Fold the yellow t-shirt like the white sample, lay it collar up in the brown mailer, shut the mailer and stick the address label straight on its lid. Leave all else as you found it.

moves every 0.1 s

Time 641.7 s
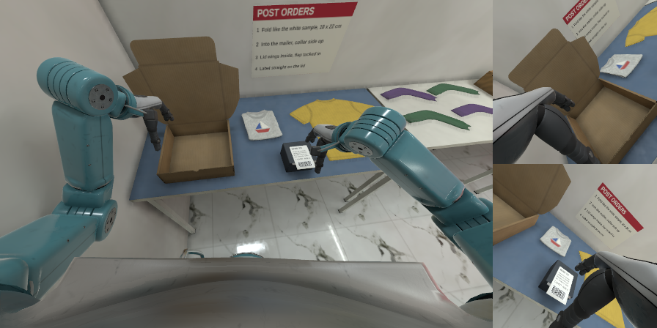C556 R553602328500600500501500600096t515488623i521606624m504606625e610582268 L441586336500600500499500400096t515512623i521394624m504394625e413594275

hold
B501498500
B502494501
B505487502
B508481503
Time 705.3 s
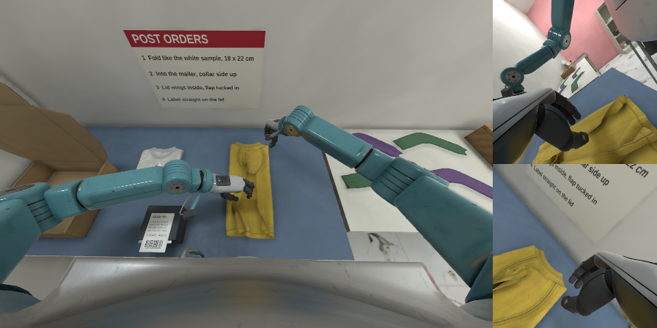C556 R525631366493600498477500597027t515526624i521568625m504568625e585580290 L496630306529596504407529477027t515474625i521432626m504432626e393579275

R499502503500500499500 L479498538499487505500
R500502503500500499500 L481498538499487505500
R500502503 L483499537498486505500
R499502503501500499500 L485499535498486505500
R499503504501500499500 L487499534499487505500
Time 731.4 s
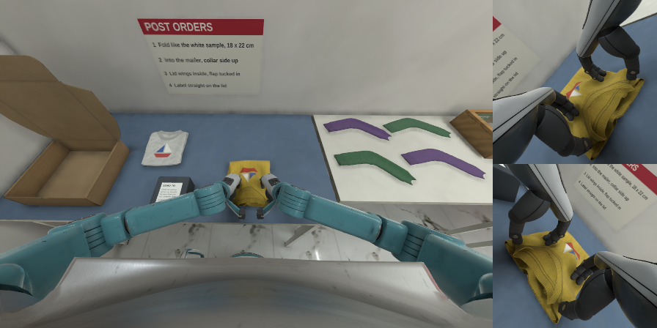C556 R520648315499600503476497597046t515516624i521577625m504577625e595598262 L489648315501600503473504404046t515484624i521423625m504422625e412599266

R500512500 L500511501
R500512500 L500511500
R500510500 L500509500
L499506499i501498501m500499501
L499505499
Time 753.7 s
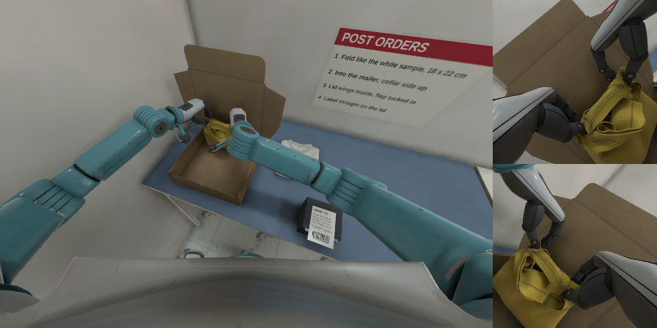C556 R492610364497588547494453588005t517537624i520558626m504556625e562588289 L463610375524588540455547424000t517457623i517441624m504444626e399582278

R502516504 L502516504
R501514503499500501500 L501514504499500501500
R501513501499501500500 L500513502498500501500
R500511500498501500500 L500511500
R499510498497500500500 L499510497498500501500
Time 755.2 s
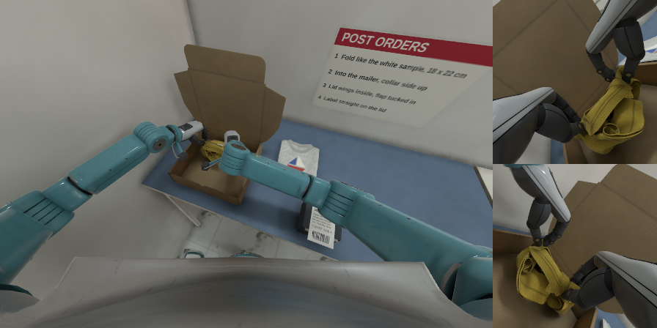C556 R487626349498596528495472596005t517537624i520557626m504556625e557593283 L457626360514596524451528417000t517457623i517441624m504444626e395584271

R494513484494500499500 L494514484495500503500e493497495
R494514485494500500500 L494514485494500503500
R494514485494500500500 L495513485495500503500
R495514486494500500500 L495514486495500503500
R495513488494500500500 L495514488495500503500
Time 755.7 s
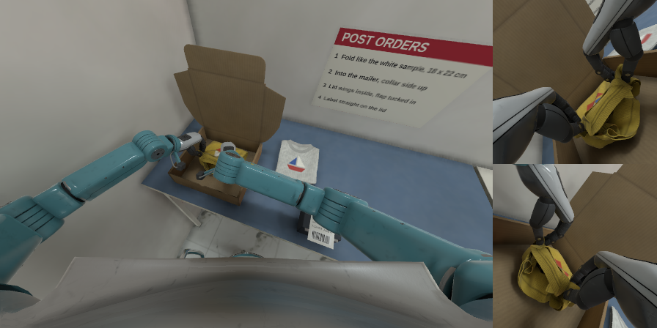C556 R483633341499598518494482598005t517537624i520557626m504556625e554595280 L454633352509598515450518415000t517457623i517441624m504444626e392583268

R496513490494500500500 L496513490495500503500
R496513490495500499500e498498503 L496512490496500503500
R496512491496500499500e500495506 L497512491496500502500
R497511492496500500500e499496504 L497512491496500502500
R497511492496500500500e498498501 L497512492497500502500
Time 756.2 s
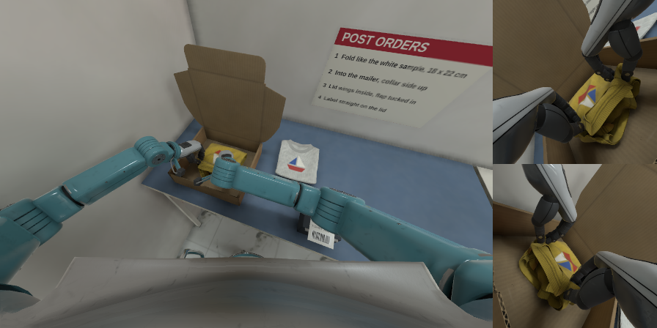C556 R482640335500600509494491599005t517537624i520557626m504556625e553595281 L452640346505600508449509414000t517457623i517441624m504444626e392584267

R497511492496500500500e498499501 L497511492497500502500
R497511493496500500500e498498502 L497511493497500502500
R497511494496500500500e498497503 L498511494497500502500
R498511495496500500500e498497503 L499511495497500502500
R499509497496500500500e498497503 L499510496496500502500
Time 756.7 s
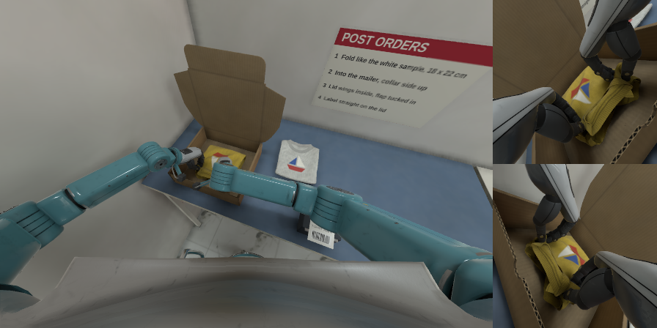C556 R480646332500600502494498600004t517537624i520557626m504556625e551593282 L451646343501600502449503414000t517457623i517441624m504444626e392585266

R499506498e499498502 L499506498
hold
hold
hold
L500501500
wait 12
R500503500500502500500 L500503500500501500500
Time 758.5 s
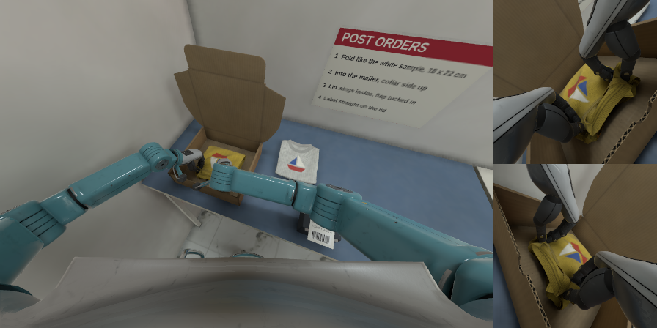C556 R480647331500600500494500600004t517537624i520557626m504556625e551593282 L451647342500600500449500414000t517457623i517441624m504444626e393585267

R500505499500504500500 L499506499500503500500
R500505499500505500500 L499505499500504500500
R500503500500505499500 L499503500500503500500t502470484
L499502500500502500500
R500501500499501500500
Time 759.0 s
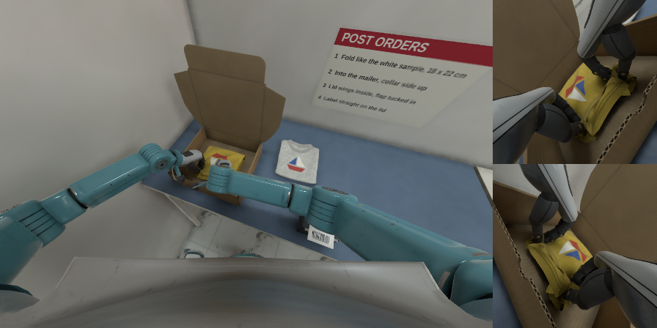C556 R480649331500600501501499600004t517537624i520557626m504556625e549594281 L450649342500600500445501416000t517457623i517441624m504444626e392584267

R501502500 L500502500
hold
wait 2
Rt502529486i499479490m500493496 Lt501476487i502516493m500510494
Rt500507497i500498498m500507500 Lt499498498i503501499m500494499
Rt498483501i500518500m500518501 Lt498523501i503484501m500481500
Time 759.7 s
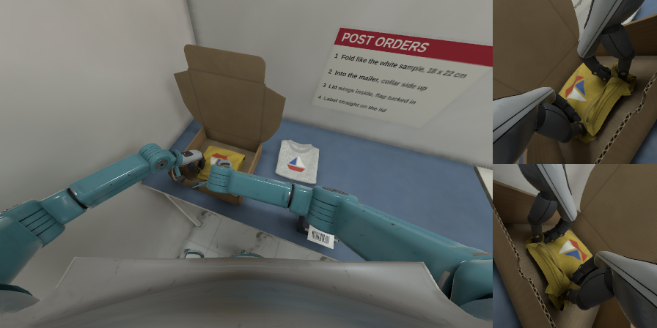C556 R480649331500600500501500600008t517536624i522558626m504559625e549594281 L450649342500600500445501417002t518458623i519440624m504441625e392584267

Rt498476501i499523500m500523501 Lt497530502i503479501m500478500
Rt498474500i500524499m500519500 L500501500t498532501i502478501m500479499
Rt499485499i500518498m500514499 Lt499517500i502483500m500484499
Rt500496499i500511498m500509499 Lt500505500i501489500m500489499
Rt500501500 Lt500499500
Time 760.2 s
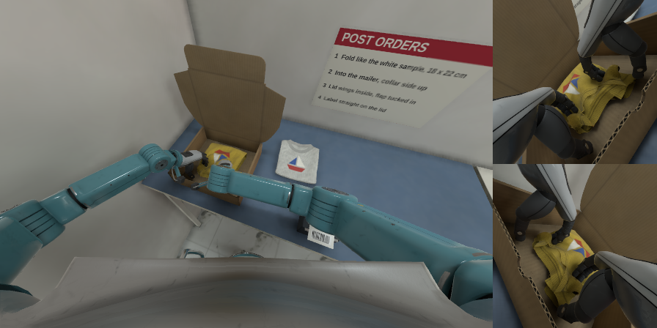C556 R480649331500600500501500600059t515512624i521587624m504584624e549594281 L450649342500600500445500417060t515489624i522414625m504414624e392585267

Ri500498501 Lt500498500m500498500
Rt500504500i500497501m500502500 Li499500500m500501500
Rt501509500i500493502m500498501 Li500502500m500503500
Rt501516498i500490500m500495500 Li500503500m500504501
Rt501521496i500486499m500492500 Li500503500m500505501
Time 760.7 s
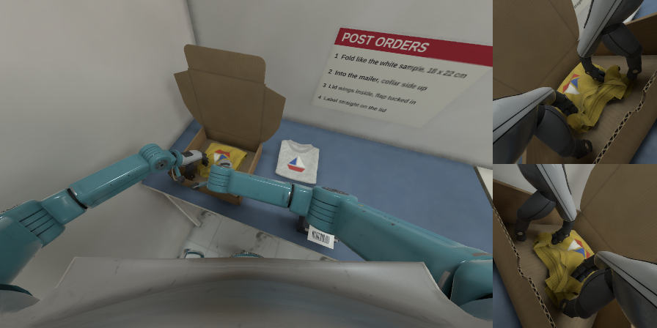C556 R480649331500600500501500600042t516524623i521579625m504582625e549594281 L450649342500600500445501417057t515487624i522415625m504416625e392585267

Rt501514497m500493500 Li500503500m500505501
Rt500505500i500495500m500495500 Li500504500
Rt500498501m500496500 Lm500503500
L500501500i499503500
Rt499497501 L500502500
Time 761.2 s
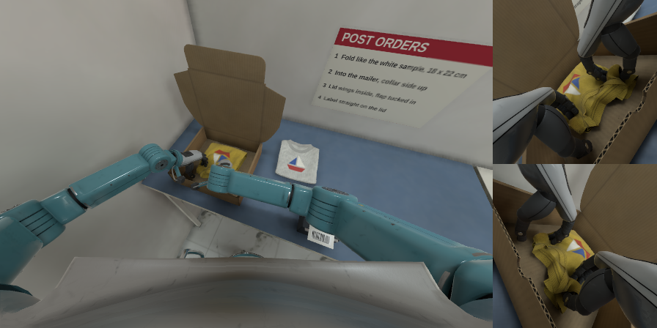C556 R480649331500600500501500600027t516531622i521572625m504575625e549594281 L450649342500600501445501417052t515487624i521419625m504420625e392585267

Rt499497501i500501500
Rt499497501 L500502499
Rt500497501
L499502500i500501501
Rt500498501i500501501m500500501 L499502500
hold
Ri500501500
Rm500499500 L499503500i501501500
Ri500499500m500498500
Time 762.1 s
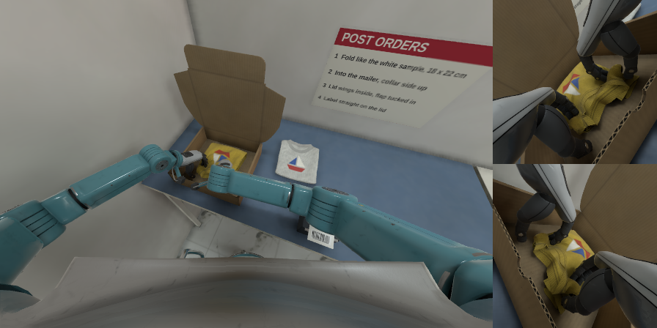C556 R480649331500600500501500600032t515526624i521573625m504574625e549594281 L450650342501600501445501417052t515487624i521420626m504420625e392585267

hold
L500502499499500501500i500501499m500499500
Rt500501500
L500503499
hold
hold
Rm500499500 Li500501500
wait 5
L499503499
hold
Li500500501
hold
hold
hold
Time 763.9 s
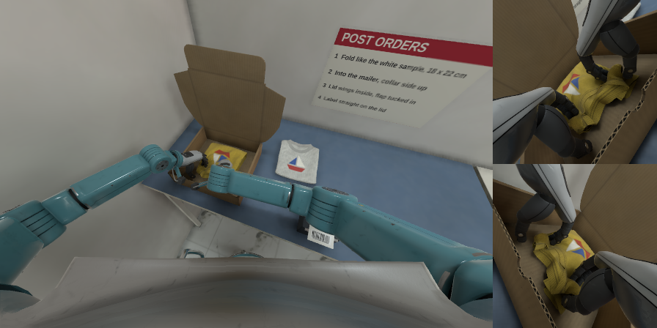C556 R480649331500600500501500600031t515527624i521572626m504573625e549594281 L450650342500600501445501417052t515487624i521420626m504420626e393585267

Lm500499501
hold
hold
L499502500
Lm500499500
hold
L500503499i500501499
hold
hold
hold
hold
hold
hold
hold
Li500501501
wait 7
Lm499500500
Li500501499
hold
Lm501500500
hold
hold
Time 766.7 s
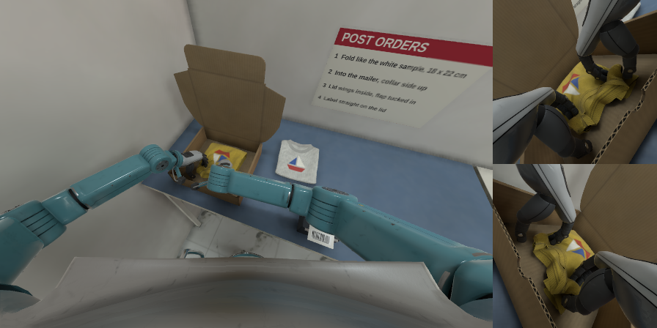C556 R480649331500600500501500600031t515527624i521572626m504573625e549594281 L450650342500600501445501417052t515487624i521420625m504420625e393585267

R501495500 L499497500
R502489500501500500500e505495507 L499490500
R502485500e506490512 L499485501
R501484500e506487514 L499483502499500500500i500500501
R501484501t500492500i500502500m500502500e505487514 L500482502
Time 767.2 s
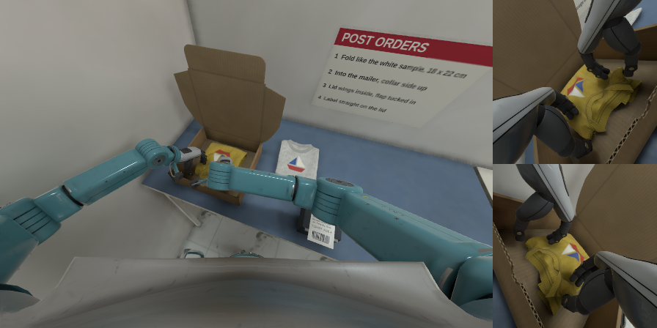C556 R481643331500600501501499600031t515527624i521572626m504573625e551590285 L450644342500600500445500417052t515487624i521420625m504420625e391583268

R502483502t500486500i500508500m500507500e504489512 L499482502
R502481503501500500500m500507500 L500480503501500499500
R501479502503500500500 L501479503502500498500
R501478503504500500500 L501478503503500498500
R502477505504500500500 L501477505503500498500
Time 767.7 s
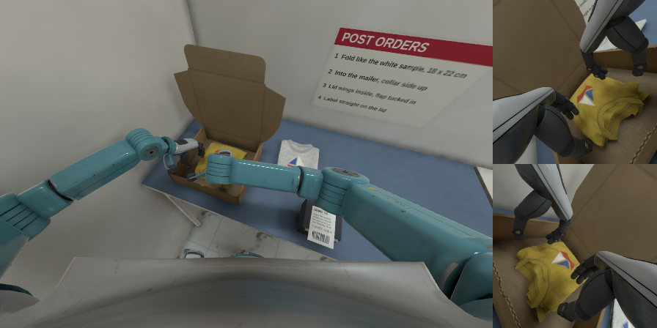C556 R481632332500600505501495600052t515514624i521580626m504580626e553586289 L450633344502600503445504417052t515487624i521420626m504420625e389579268

R503475507504500500500 L502475506503500498500
R503476506503500499500 L503476506503500498500
R501485503502500499500 L502485504
hold
hold
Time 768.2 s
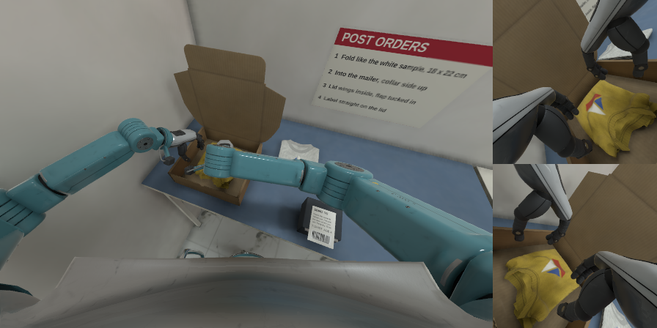C556 R482624334500600509501491600052t515513624i521580626m504580626e554584291 L451625346504600506445507417052t515487624i521420626m504420625e387577269

hold
L500500500
R500500500 Le503508496
Le508517493
Le512521491
Le514522491
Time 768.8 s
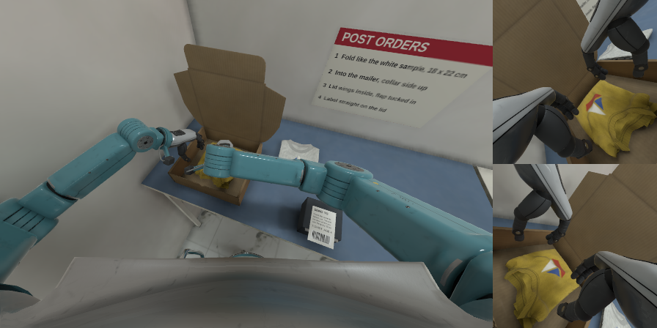C556 R482624334500600509501491600052t515513624i521580626m504580626e554584292 L451625346505600506445508417052t515487624i521420626m504420625e390582267

L500500500501500500500e516522491
Le515519492
L500500500500500500500
hold
hold
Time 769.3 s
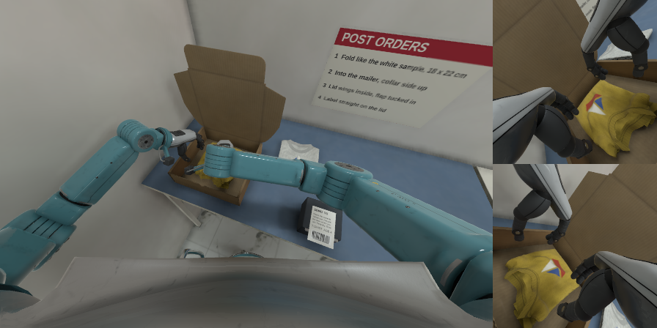C556 R482624334500600509501491600052t515513624i521580626m504580626e554584292 L451625346505600506445508417052t515487624i521420626m504420625e396590264

R507487501502502500500 L499487505502498499500
R514474502504504500500e510492508 L498474509504495499500
R517468503504505500500e511489509 L497468512504494498500
R517470503504505499500 L497469512504494498500
R516471503504505499500 L496469513504494498500
